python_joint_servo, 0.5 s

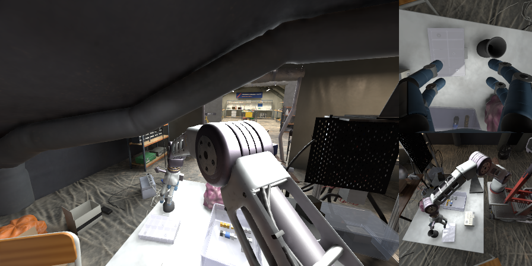R joints -39 46 67 9 54 29, 869 501 896, 8 24 -97, 99 10 11, 78, tips 18 -47 147, 18 47 147, -18 47 147, -18 -47 147. Torso joints 310. Base. Camera 332 212 1336, 95 23 -21, 24 -97 0
arm.servo_j([-0.688, 0.811, 1.173, 0.163, 0.948, 0.498])
arm.gripper.move(0.078)
arm.move_thumb(0.018, -0.047, 0.147)
arm.move_index(0.018, 0.047, 0.147)
arm.move_middle(-0.018, 0.047, 0.147)
arm.move_ring(-0.018, -0.047, 0.147)
torso.move(0.310)
base.move(0.000, 0.000, 0.000)

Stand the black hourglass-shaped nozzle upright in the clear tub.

arm.servo_j([-0.629, 0.972, 0.926, 0.215, 0.984, 0.789])
arm.gripper.move(0.077)
arm.move_thumb(0.018, -0.046, 0.146)
